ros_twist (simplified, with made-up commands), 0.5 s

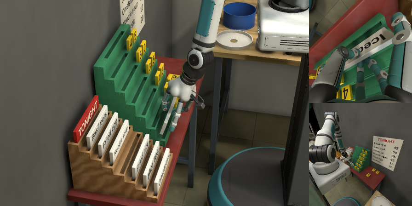R 458 280 95, 41 -3 -91, 91 -10 41, 10, tips 0 -15 147, 94 -30 142, 7 9 147, -7 9 147, -95 -31 143. Base. Camera 287 1773 1191, 12 -81 -58, -99 -14 -1

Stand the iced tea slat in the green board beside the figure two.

twist: {linear: {x: 0.000, y: 0.005, z: -0.001}, angular: {x: -0.12, y: -0.01, z: 0.00}}
gripper: {position: 0.000}
thumb: {thumb_x: 0.000, thumb_y: 0.000, thumb_z: 0.000}
index: {index_x: -0.002, index_y: 0.000, index_z: 0.002}
middle: {middle_x: -0.001, middle_y: -0.002, middle_z: -0.001}
ring: {ring_x: 0.000, ring_y: 0.000, ring_z: 0.000}
little: {little_x: 0.000, little_y: 0.000, little_z: 0.000}
cmd_vel: {linear: {x: 0.000, y: 0.000}, angular: {z: 0.000}}
